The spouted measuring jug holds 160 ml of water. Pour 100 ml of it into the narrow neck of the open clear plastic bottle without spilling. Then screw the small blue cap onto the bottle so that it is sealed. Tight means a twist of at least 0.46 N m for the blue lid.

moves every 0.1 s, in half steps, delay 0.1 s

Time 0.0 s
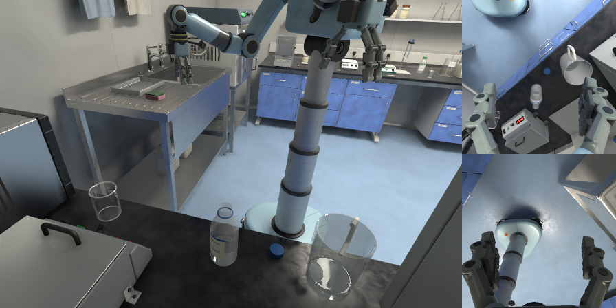C530 R450566505500600500449499586104e515536543 L565532395500600501551500414104e619416392

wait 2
L500502498500502502500
L502504496500504502500
L502508490498508504500
R502498500 L502512486498512506500
L502516484496514508500
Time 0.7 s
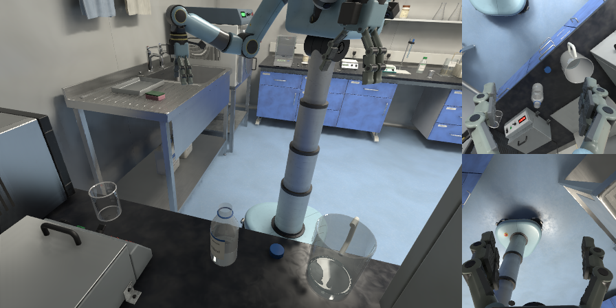C530 R450567505500600500449500586104e515536543 L565533393497600500546501411104e622420390

L502520480494516508500
L502524476494520510500
L502528474492522512500
L500532472490522514500
L500534470488524514500
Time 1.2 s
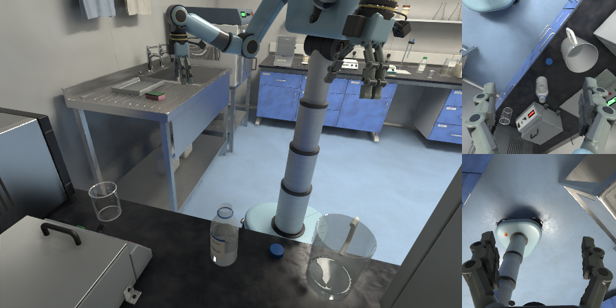C530 R450567505500600500449500586104e515536543 L565539388489599496532500405104e631430386

L500538468484524516500
L498540468482524518500
L498542468480522518500
L500544468476522516500
L500546470472520516500e562612517
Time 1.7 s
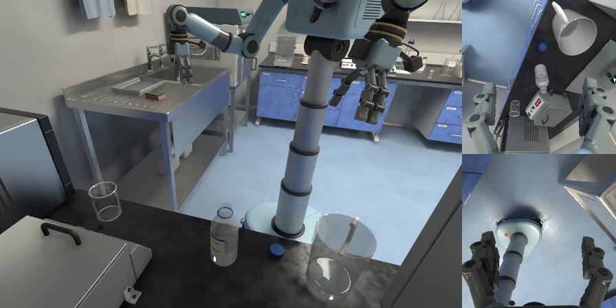C530 R450566505500600500449500586104e515536543 L564551379471594485510487401104e650457384

L498546470470516516500e566622531
L500544472468514516500e561626539
L504542476466512514500
L506540480464508509500
L508540484464504507500
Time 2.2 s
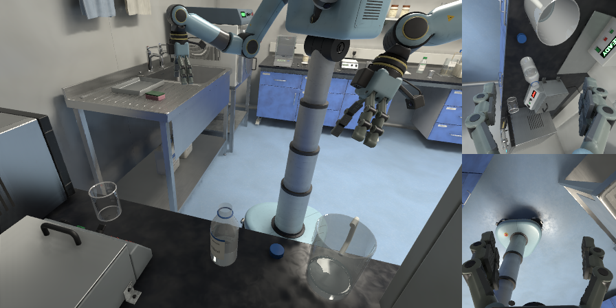C530 R450566505500600500449500586104e515536543 L564562372457583465500461408104e664487394

L510536488464502505500
L508528492462500505500
L504522496462498505500
L502516500464498503500
L504512506466496502500
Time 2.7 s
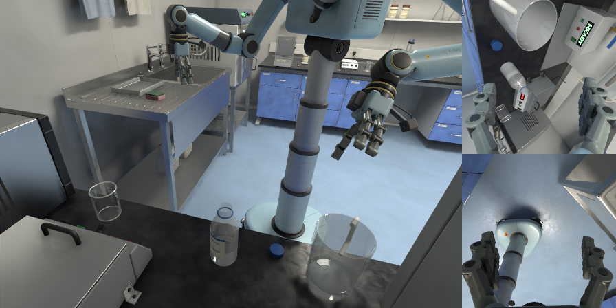C530 R450566505500600500449500586104e515536543 L566569369453566441502434425104e670515416

L504508510466494498500
L506506514468492496500
L508504516470490494500
L508502520474490492500
L506500522476490492500
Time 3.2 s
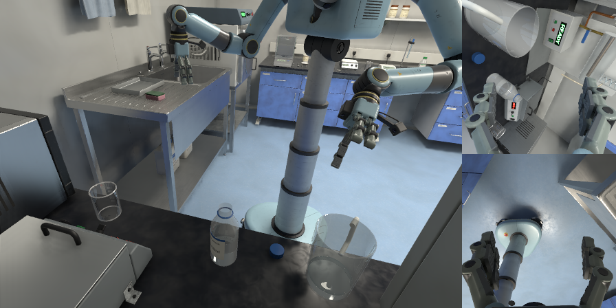C530 R450566505500600500449499586104e515536543 L567570373460550423503417445104e666533441

L504496522478492492500
L504496520480492492500
L502496520484494490500
L502496518486494492500
L502494516490494492500
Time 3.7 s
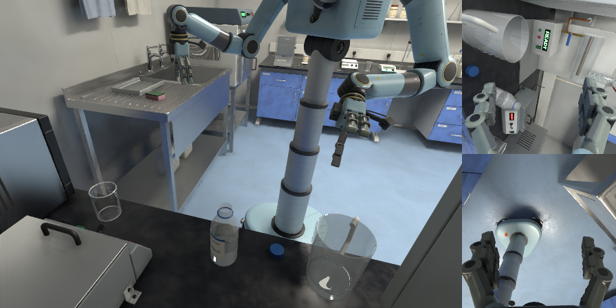C530 R450566505500600500449499586104e515536543 L568569377469539413499409459104e659541459

L502496514492496494500
L500496510494496496500
L500498506496498498500
L500498504
hold
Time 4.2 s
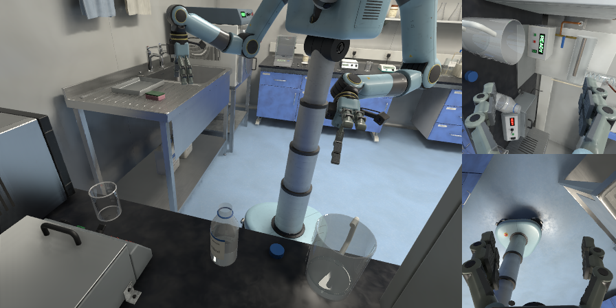C530 R450566505500600500449500586104e515536543 L568568380473536411497407464104e655543465

hold
hold
L504504502496500494460
L508510502492498488460
L516520504484498476460
L522528506478500466467
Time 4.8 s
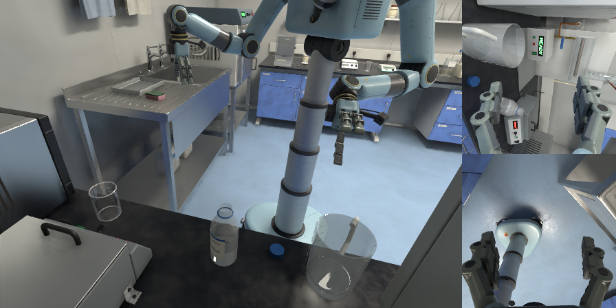C530 R450566505500600500449499586104e515536543 L570570380477533408489406469080e654543468

L530536508473500456500
L534540510469502452500
L534544510469504448500
L534546512469506448500
L534544510471508446500
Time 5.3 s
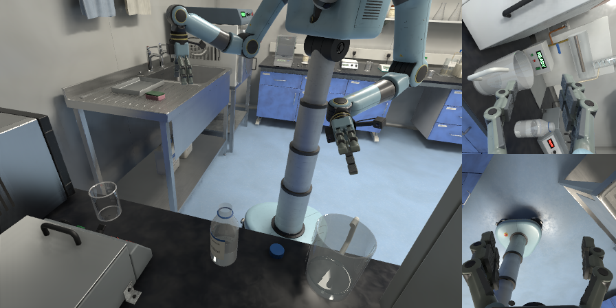C530 R450566505500600500449500586104e515536543 L577580382485518403453412491060e652544475

L534544510471512446500
L532542510473516448500
L532544510473518448500
L532544510475520448500
L530546510477520448500
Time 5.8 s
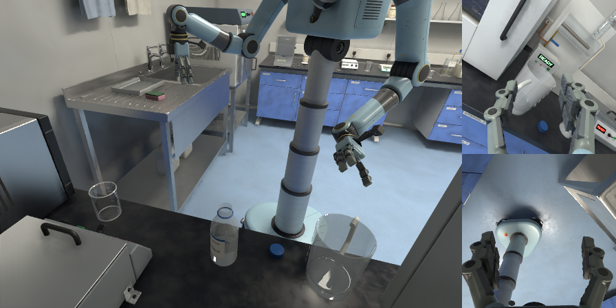C530 R450566505500600500449500586104e515536543 L586592385475500403417449522060e654543473

L530546512479524448500
L530546512479526450500
L528544510483526454500
L524536508487522460500
L518526506492516472500
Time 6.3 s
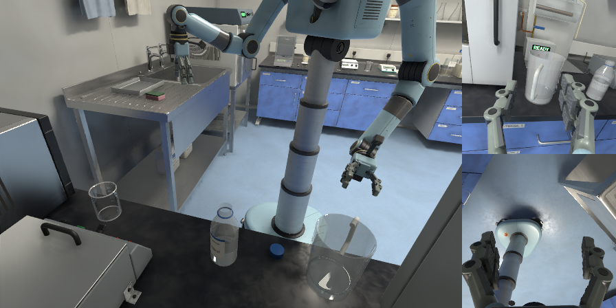C530 R450566505500600500449500586104e515536543 L592603388456497410411488544060e657542469

L512518504494510482500
hold
hold
hold
hold
L498502494500502500486
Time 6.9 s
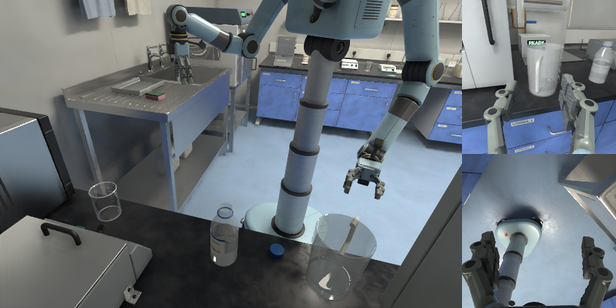C530 R450566505500600500449499586104e515536543 L594606388450499413413500550060e659541467

L492506486498502500500
L482512470496502502500
L477516456496500504500
L473518448494500504500
L475520452494502504500
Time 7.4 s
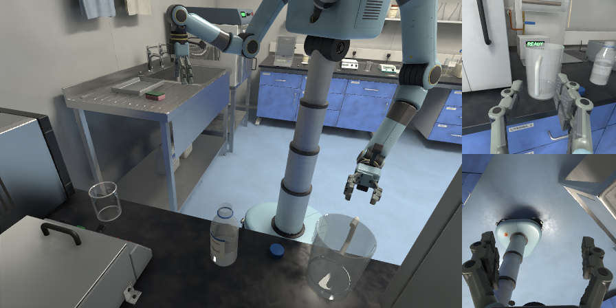C530 R450566505500600500449500586104e515536543 L591608383449497414414500551046e653544462

L481514464
L488508476498500502500
L494504488
hold
hold
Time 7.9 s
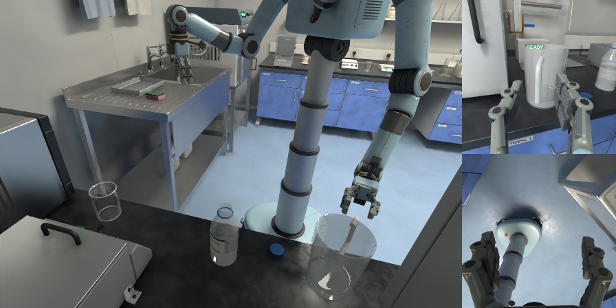C530 R450566505500600500449499586104e515536543 L587611374449492415414500551046e642547454

hold
L500500498502500500492
L496502492
L492504484500500500500
L486508478
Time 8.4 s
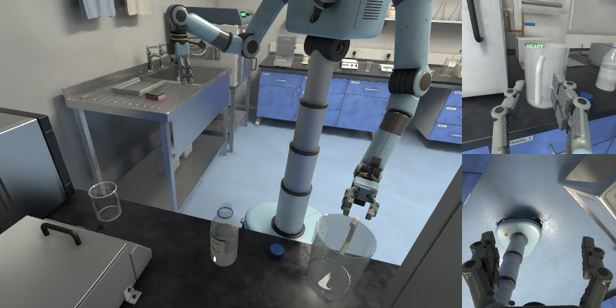C530 R450566505500600500449500586104e515536543 L586612373449493414414500551038e642547454

L482510470
L480510468
L482510470500498500500
L484510474
L488508480
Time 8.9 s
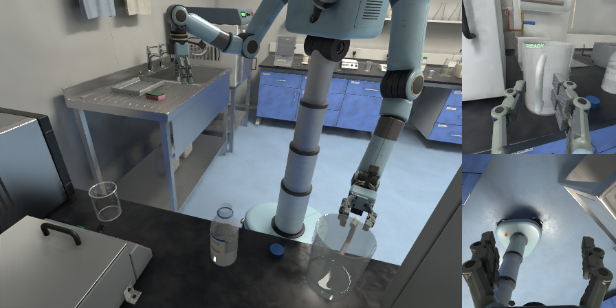C530 R450566505500600500449499586104e515536543 L582614366449492414414500551038e632548447

L492504488
hold
hold
L500500500
L500500500500500500462
